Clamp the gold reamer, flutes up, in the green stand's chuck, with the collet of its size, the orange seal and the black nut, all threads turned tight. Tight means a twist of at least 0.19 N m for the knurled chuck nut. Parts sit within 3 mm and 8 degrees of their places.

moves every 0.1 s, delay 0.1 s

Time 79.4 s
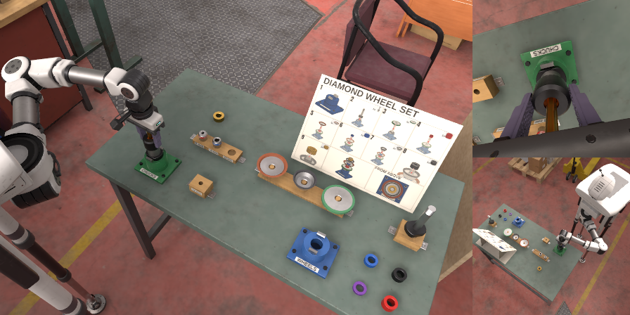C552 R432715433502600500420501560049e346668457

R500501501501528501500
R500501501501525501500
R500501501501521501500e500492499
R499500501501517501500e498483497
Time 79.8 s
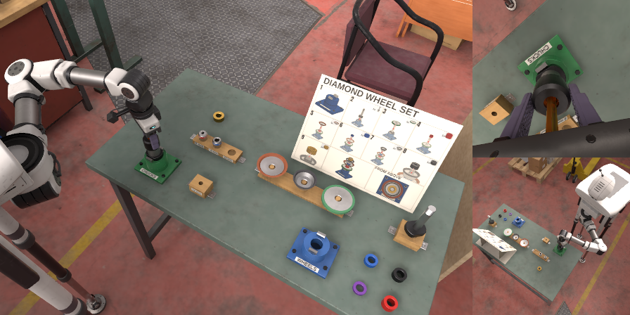C552 R433715433502600500447501585049e347671457

R499500500501511501500
hold
hold
R500500501500501500518
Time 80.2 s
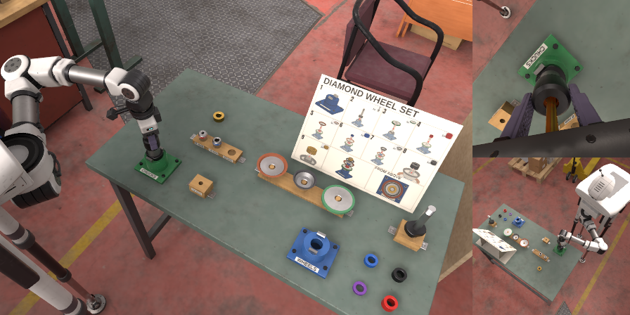C552 R433715433501600501457500590049e346667457

hold
hold
hold
R500498499
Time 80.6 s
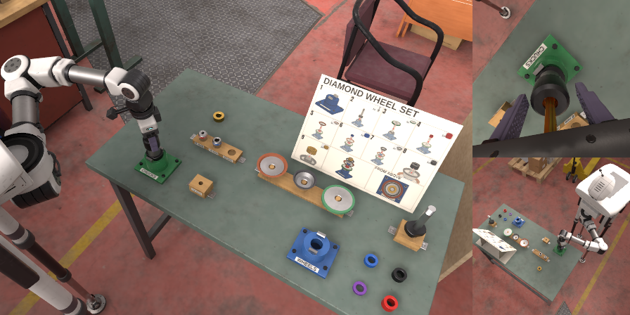C552 R432715434501600501458500591067e346667457

R500490499
R500478499
R500464500
R500453499
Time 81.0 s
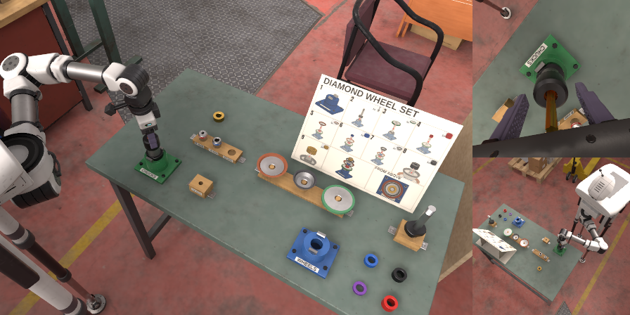C552 R432709433501600501458500591067e346665457

R501448499e501461490
R501450499e499455486
R500461499e499466488
R500474500
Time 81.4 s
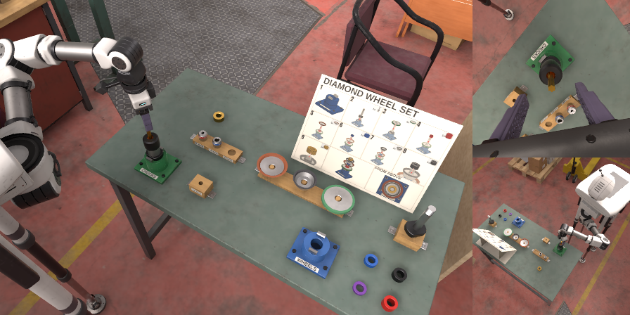C552 R432688433501600501458499591067e347651453

R500487501
hold
hold
hold
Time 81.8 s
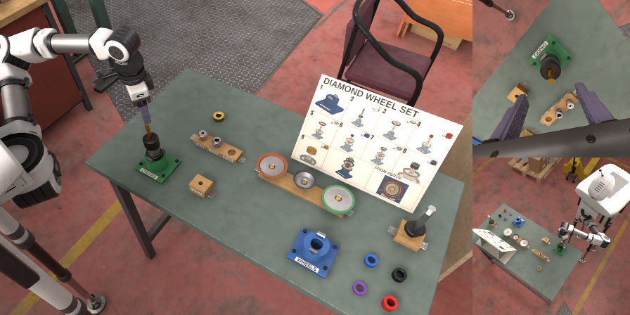C552 R432684434501600501458499591067e347646451

hold
hold
hold
hold
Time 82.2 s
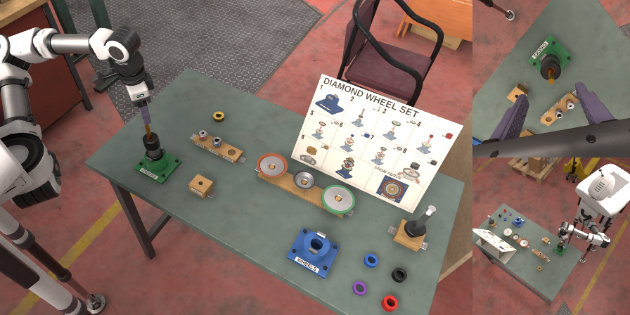C552 R432684434501600501458499591067e347646451

hold
hold
hold
hold
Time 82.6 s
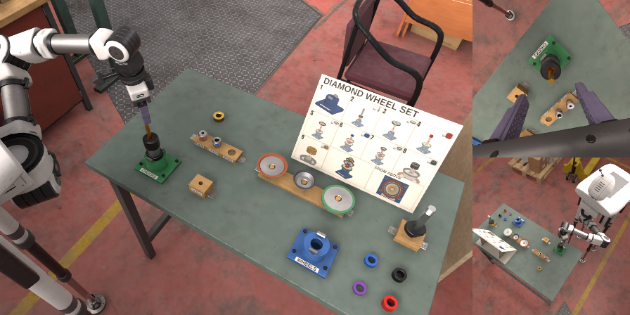C552 R432684434501600501458499591067e347646451

done
